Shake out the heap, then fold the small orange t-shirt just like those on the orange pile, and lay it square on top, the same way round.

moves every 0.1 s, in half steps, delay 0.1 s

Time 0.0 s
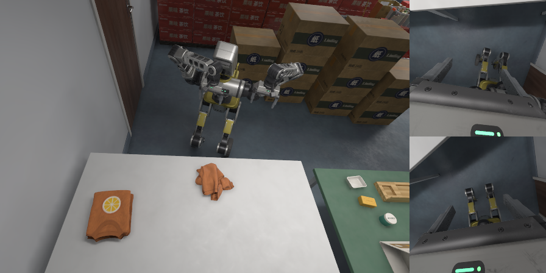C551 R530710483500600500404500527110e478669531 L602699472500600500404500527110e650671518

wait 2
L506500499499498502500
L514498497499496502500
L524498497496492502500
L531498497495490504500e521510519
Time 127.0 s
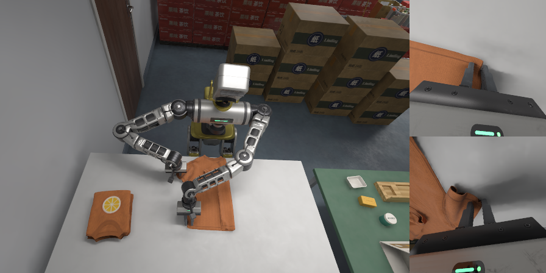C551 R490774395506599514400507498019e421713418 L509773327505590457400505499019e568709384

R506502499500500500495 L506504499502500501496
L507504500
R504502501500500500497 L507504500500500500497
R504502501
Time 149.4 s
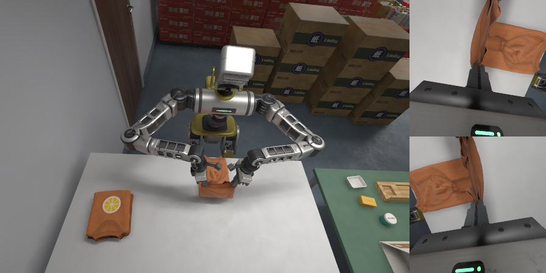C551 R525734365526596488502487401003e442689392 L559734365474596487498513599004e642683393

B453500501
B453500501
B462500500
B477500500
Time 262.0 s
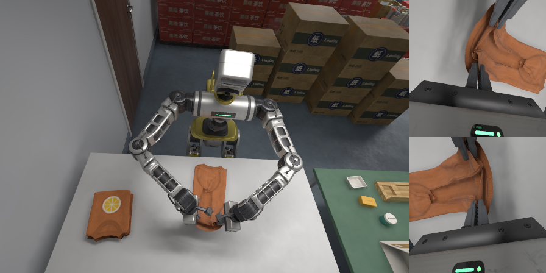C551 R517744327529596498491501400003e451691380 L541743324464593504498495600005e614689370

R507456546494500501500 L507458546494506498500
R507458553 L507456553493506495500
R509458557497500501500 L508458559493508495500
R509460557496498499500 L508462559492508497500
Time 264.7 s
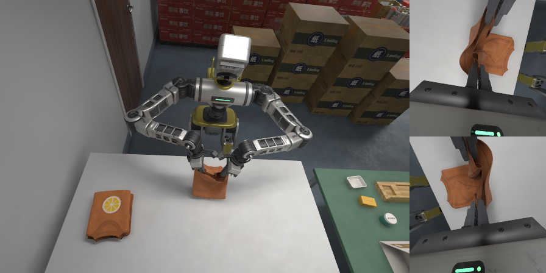C551 R521726378528595491491493401003e441685413 L545725374469595496509507599005e629680401

hold
hold
hold
hold
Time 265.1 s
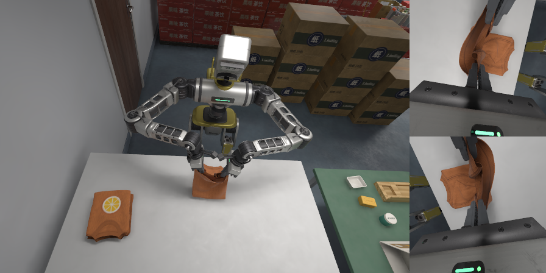C551 R521726376528595491491493401003e441685413 L545726373469595496509507599005e629680401

hold
hold
hold
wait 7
R499500497 L499500497
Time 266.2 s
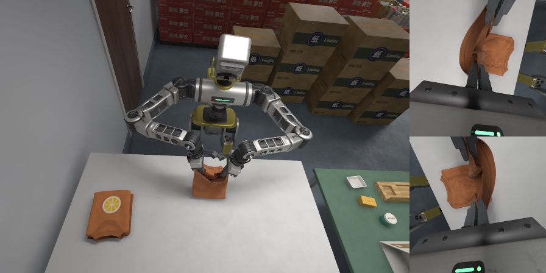C551 R521726377528595491491493401003e441685413 L545726373469595496509507599005e629680401

R500500493 L500500493 B498500500
R499500487 L499500487 B494500500
R500500483 L500500483 B491500500
R500498478 L500498478 B488500500
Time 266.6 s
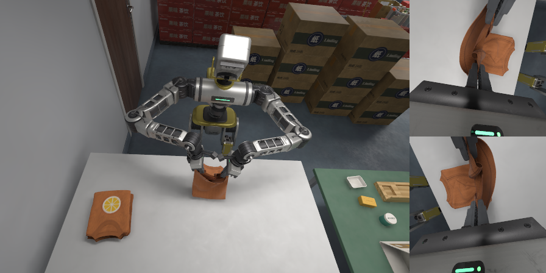C551 R521726376528596491491493401003e442685413 L545726372469595496509507599005e629680402

R499500473 L499500473 B487500500
R498500472 L498500472 B486500500
R498500472 L498500472 B486500500
R498500474 L498500474 B487500500
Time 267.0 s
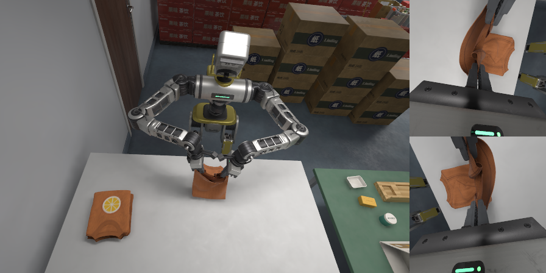C551 R521726376528596491491494401003e444685417 L545726372469595496509507599005e626681406

R500500478 L500500478 B489500500
R500500483 L500500483 B492500500
R501500488 L499500487 B495500500
R500500493 B497500500
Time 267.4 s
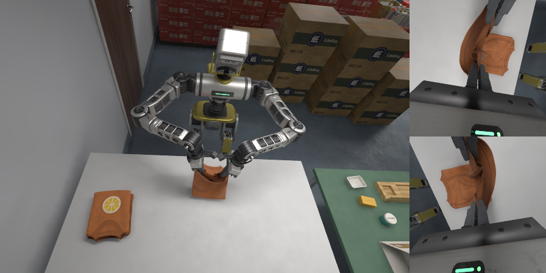C551 R521726376528596491491493401003e446685421 L545726372469595496509507599005e624681410

hold
hold
hold
hold
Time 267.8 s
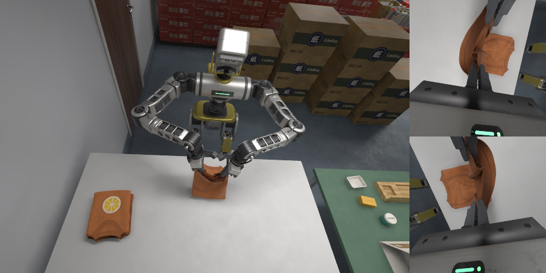C551 R521726376528595491491493401003e447685421 L545726372469595496509507599005e624681411

R502510521493500500500 L504510519493502500500
R508520542487500501500 L508520542487502501500
R509530557484500501500 L509530557483504503500
R509534560484500501500 L511536561484504501500
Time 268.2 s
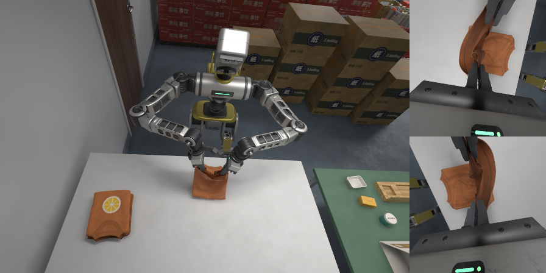C551 R522729382528595485491487401003e444686423 L546729378468594490510514599005e628682412

R508540559484500501500 L509540560484504501500
R507544556484500501500 L507542556484504501500
R506548551486500503500 L509548550484504501500
R505550545486500503500 L507552546484502501500
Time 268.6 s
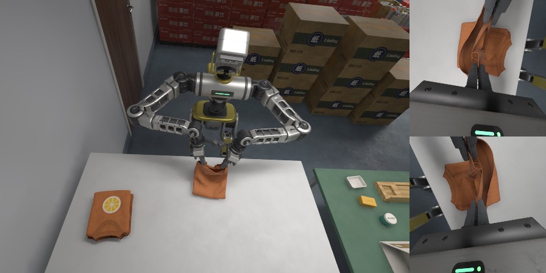C551 R523738395527593474491475404003e439690428 L547738391467592480513526596004e636686416

R505556542484500501500 L505556542483502500500
R504558539484500501500 L504558539484502499500e506530509
R503554534484500501500 L502554533483504500500e506530509
R502550526484500501500 L502550526484504501500
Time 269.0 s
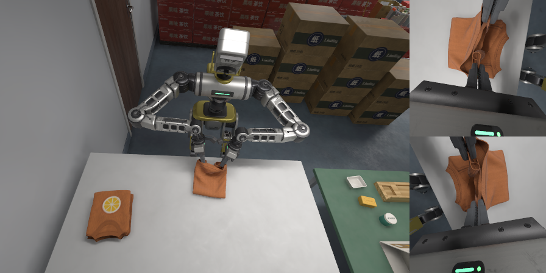C551 R524750403526589463491464407003e438698430 L548750400466589469514537592004e639693419

R502544518487500501500 L502544518487502501500
R503540514492500502500 L503540514490500500500
R502538511494500501500e504520505 L502538511493500500500
R502536508493500500500e503518507 L502536508493500500500
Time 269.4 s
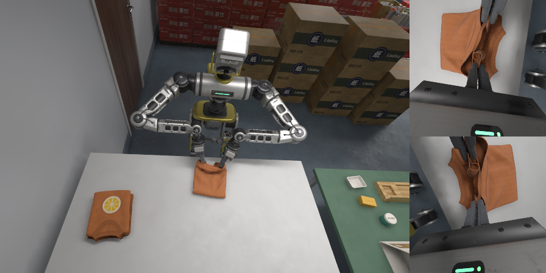C551 R525759408525586456492457410003e439705433 L549759404465586462515545588004e639700422

R500532507493500500500 L501534506493500500500
R498530506493500503500 L501528506493500500500
R501522503492500502500 L501522506494500501500
R501516503493500500500 L501516503493500503500
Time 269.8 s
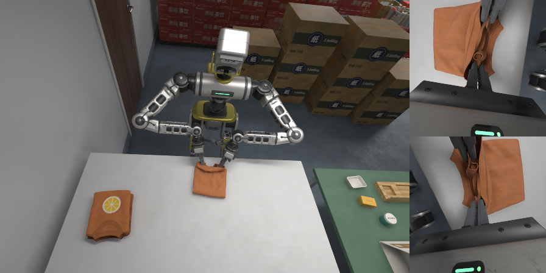C551 R525766409525584452492452413003e440709434 L549766405465584458515550586004e639705423

hold
hold
R500500500 L500500500
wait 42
R499500502500500500510 L501500503500500500510
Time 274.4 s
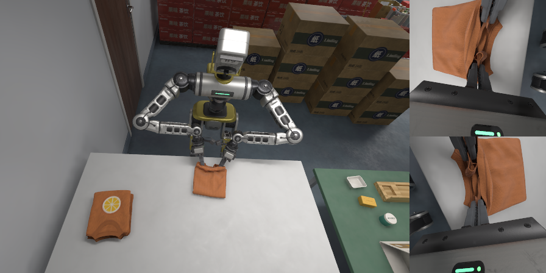C551 R525767409525583450492450414003e440711435 L549767405464582456515552584004e639708425

R501502503499500502511
R503502507 L501502506
R503502509500500500508 L503502509498500499508
R503500509 L504502512
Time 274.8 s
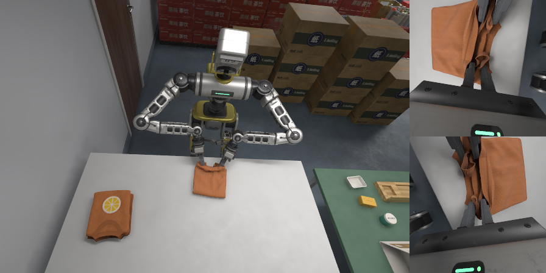C551 R525768410524583449492450414022e440712435 L549768406464582456515552584023e639708425

R502500511 L504500512500498500500
R503502517503500499500 L503500514503498499500
R502502521506502499500 L504500519506500499500
R505500525507500500500 L503502527508500498500
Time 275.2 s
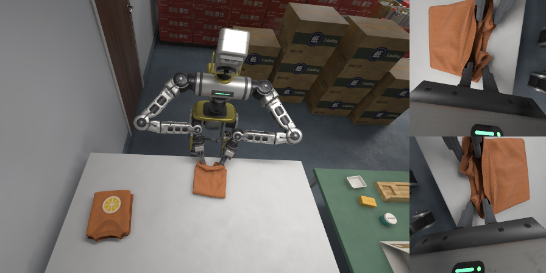C551 R526768413525583451492451413022e440713436 L550768409465583456514551585022e640709425

R505500528507500500500 L504502529508500498500
R504500529507500500500 L503500531507500500500
R502502528507500500500 L503500527506500499500
R504502522507500500500 L502502521506500499500
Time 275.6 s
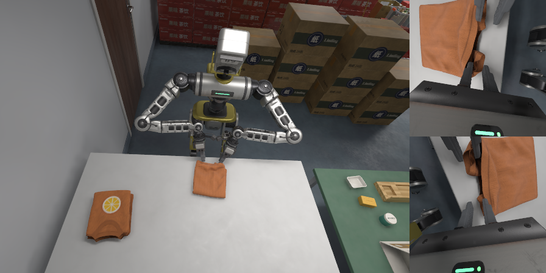C551 R526768419525586455492456411022e441714436 L551768416466585461515546588022e640709426

R501500516508500498503 L501500516508500498503
R501492506511500498500 L500492507513498499500e500482490
R500482500516500499500 L500480500517496500500
R499470497518500498500 L499472497522494500500
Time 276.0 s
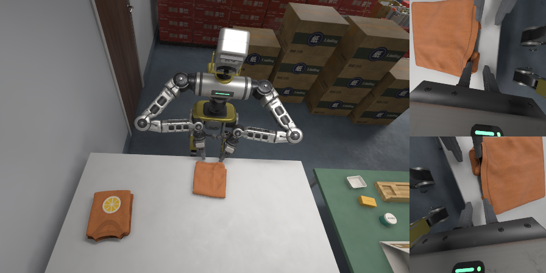C551 R527767422525589462491463408025e441714436 L551767418466588467514539591025e640708426

R499462497518500498505 L499464497522494500505
R501464498518500498500 L499464497520494499500
R500470500518500498500 L501470498518496498500
R500482500511500498500 L500482500512498501500
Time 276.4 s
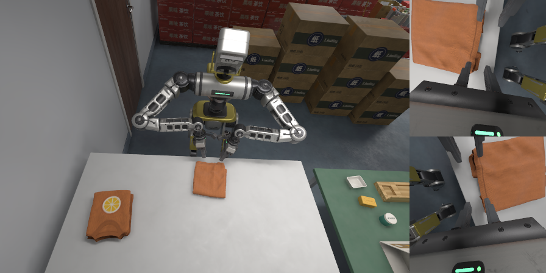C551 R527760422526593474491476403030e440708433 L551760418468592480510524596030e640702423

L500494500
hold
hold
hold
R495498479504500501503e496484495 L498498482505500496503
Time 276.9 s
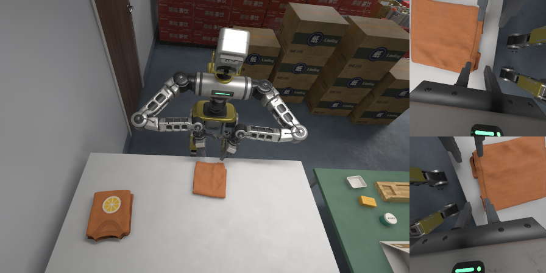C551 R527758422527594477491479403030e440706433 L551758418467593483509521597030e641700423

R491494460509500501505 L499494460509500494505
R488492443512502501500 L497492444511500495500
R487494438512502501500 L497494437509500497500
R486494432510500500500 L496494432509500497500
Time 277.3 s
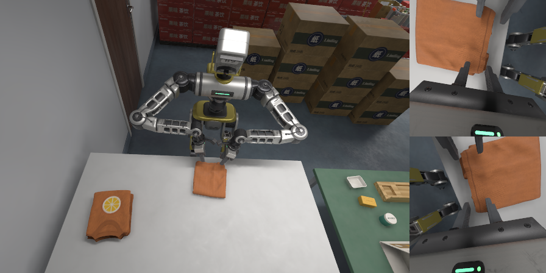C551 R525757413526595483490486402035e439702431 L551757409470595489510515598035e639698421

R486494429509500501505 L497494430511500495505
R486496429509500501500 L499496428511500495500
R487498430510500502500 L497500430509500497500
R487504430512500501500 L497502430509500497500
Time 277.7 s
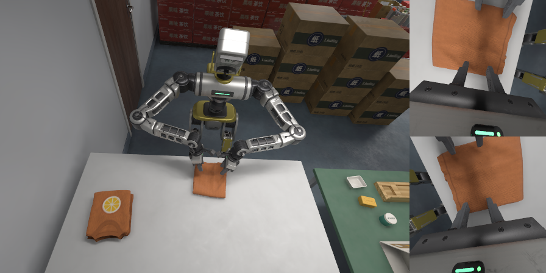C551 R522756397525596491490493401040e440699429 L550756394473596497510506599040e634695417

R488506426512500501500 L499506428511500495500e459492479
R488512423513500502500 L496512424512500494500
R488516423512502504503 L496518422512500494503
R488522426510502502500 L498522426511498495500
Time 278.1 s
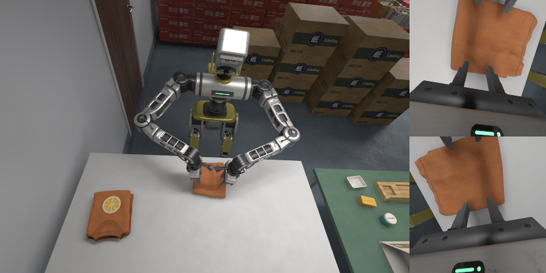C551 R519758381524597501490503401040e447699424 L550758378477597506511497599040e625695413

R488524433510500502500 L500524434511498495500
R491524450513500502500 L499524448511500495500
R495524465512500504500 L500524466511500495500
R496526481506500502500 L501524481
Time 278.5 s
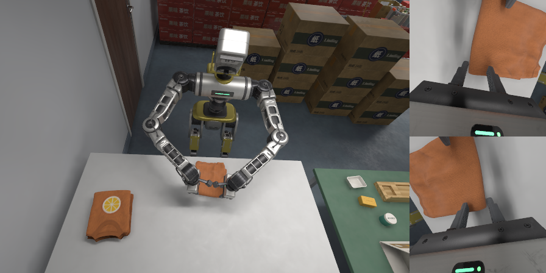C551 R518763369523597510490513401043e458701418 L549763365480597514510487599043e611697409

R498526492e512504496 L501526491
R499528497 L501528496
R499526497 L501528498
R500526500 L501526498
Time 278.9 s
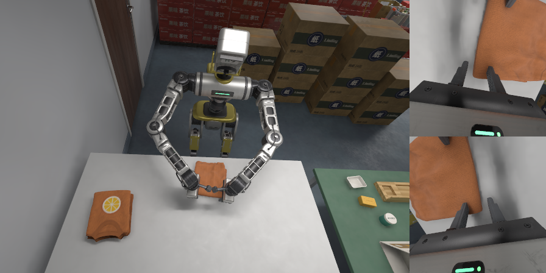C551 R517769367522597512490514401043e462702417 L549769364481597516510486598043e605700409

R500518500 L500520500
R500510500 L500510500
hold
R500502500
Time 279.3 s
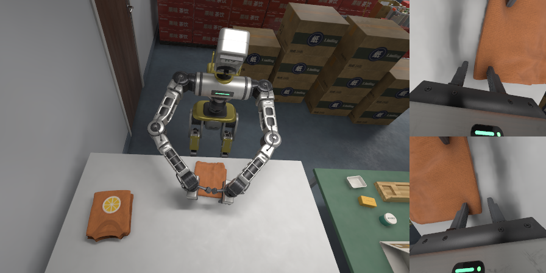C551 R517772367522597511490514401043e463704417 L549772363481597516510486599043e604702410

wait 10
L500502500
L500504500
hold
R500502500500500500495 L500502500500500500495
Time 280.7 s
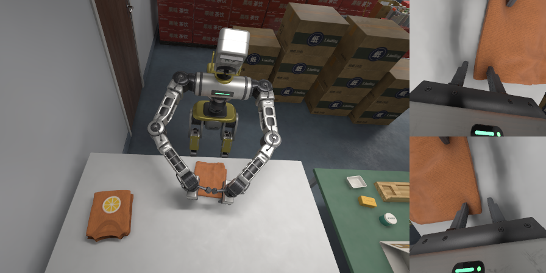C551 R517772367522597511490514401043e463704417 L549772363481597516510486599043e604702410

L499502502
R501502503500500500494 L499504504500500500494
R501500506
R501502506500500500495 L502502504500500500495
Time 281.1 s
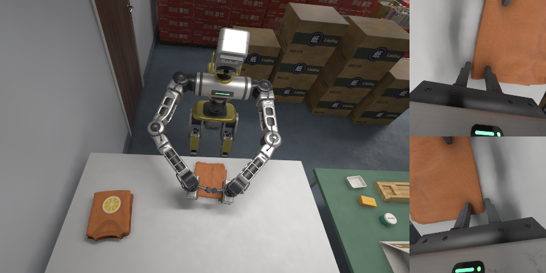C551 R517772367522597511490514401032e463704417 L549772364481597516510486599032e604702410

R501502506 L501504506
R499502504500500500494 L501504506500500500493
R501502506 L501504506
R501502506500500500494 L501504506500500500495
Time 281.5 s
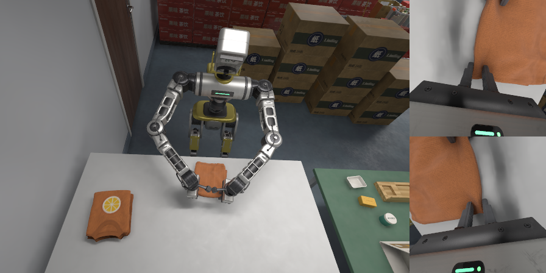C551 R518772368522597511490514401022e462704418 L549772365481597516510486598021e605702410

R501502506 L503504507
R501502506500500500494 L503504507500500500493
R501504506 L501506506
R500504507502500501495 L501506506501500498495
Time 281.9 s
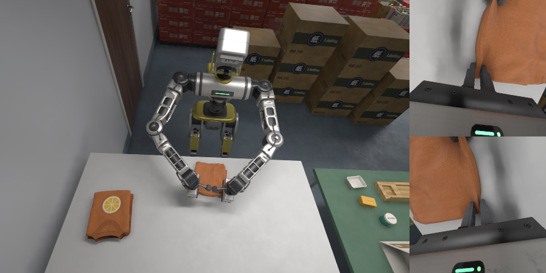C551 R518772370522597511490513401012e461704418 L549772366480597515510486599012e607702410

L503506507
R499504504 L503506507
R500504507500500500500 L503506507500500500500
R500504507 L503504507
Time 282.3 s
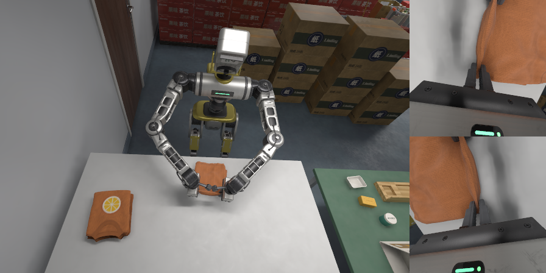C551 R518772370522597511490514401009e461704418 L550772367481597516510486599009e607702410

hold
R499506502
L501504503
hold
hold
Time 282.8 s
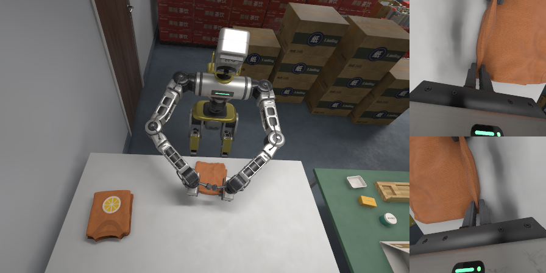C551 R518772371522597511490513401009e460704419 L550772368481597515510486599008e609702410

R498494503503500499500 L501494503503500499500
R499482504504500501500 L501482503
R499470504 L502468504503502499500
R501460503503500499500 L502460504503502499500
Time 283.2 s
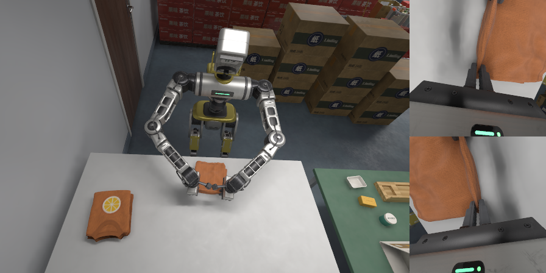C551 R518769372522597513490515402008e459704419 L550769368481597517510485598008e609702410

R499454504504502501500 L502454504503500499500
R500452507504502501500 L501454506503500499500
R500450510500500500500 L503450509
R501448513 L501448516499500502500
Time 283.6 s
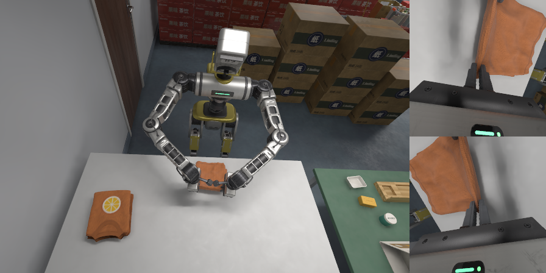C551 R518759373522596515489517402008e458700418 L550759369481596519511483598008e611698409

R502444518496500499500 L502444518497500501500
R503442524496500499500 L503442524496500499500e529468501
R503440527496498502500e478468504 L503440527496500499500e529466503
R503440527496498502500e481466504 L503440527496500499500e528468505
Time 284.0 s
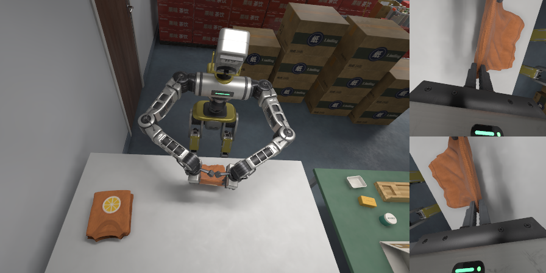C551 R518747377522597511489514402008e453695419 L551747374481597516510486598008e617692410

R503440527497500501500 L503442527496500502500e522474503
R501444523496500499500 L502442526496500502500e525472505
R504446519493498500500 L502448521493498500500
R502450518492498502500 L502450518490498500500
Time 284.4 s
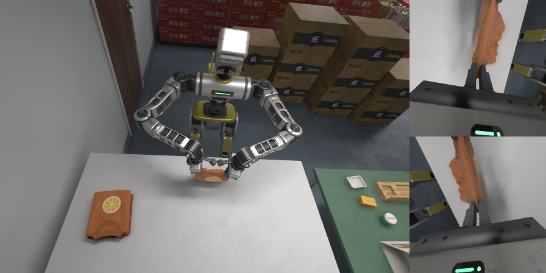C551 R519735383522597508490510401008e449689420 L551734380480597512510490599008e623685411

R503450517489500502500 L502450518489500502500
R503452517489500502500 L502452518490500500500
R503454514490498500500 L501454516490498500500
R502456511490498500500 L501456513489498502500
